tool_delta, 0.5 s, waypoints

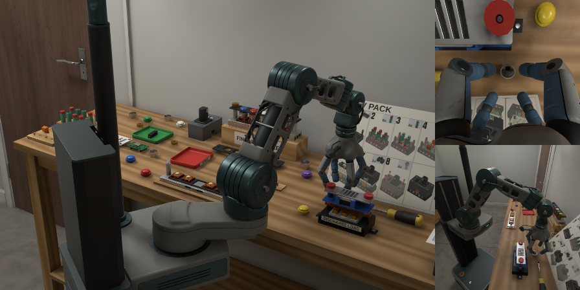R 371 802 1550, 0 100 0, -19 0 98, 60, tips 0 -39 157, 39 0 157, 0 39 158, -39 0 157. Base. Camera 875, 0 40 92, 100 0 0

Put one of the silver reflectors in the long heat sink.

R503498538500500501483t500508499i487500498m500486497r512500498 B500500500
